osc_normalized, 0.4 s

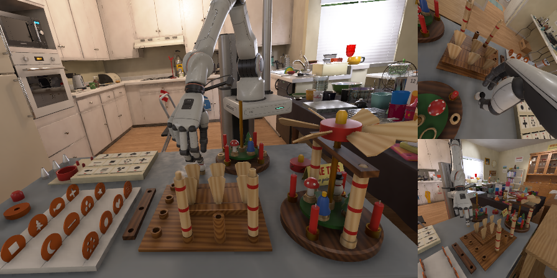R 519 -387 85, -11 9 -99, 80 -59 -14, 38, tips 22 38 176, 33 97 178, 9 97 178, -14 57 93, -30 55 84. Base. Camera 1154 -481 371, -92 19 -35, 23 97 -8

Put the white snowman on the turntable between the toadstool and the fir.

[-0.024, 0.016, -0.172, -0.007, 0.013, 0.001, 0.48, -0.002, -0.014, 0.000, 0.008, 0.000, 0.000, 0.000, 0.005, 0.000, 0.000, 0.001, 0.010, 0.000, -0.006, 0.012, 0.000, 0.000, 0.000]
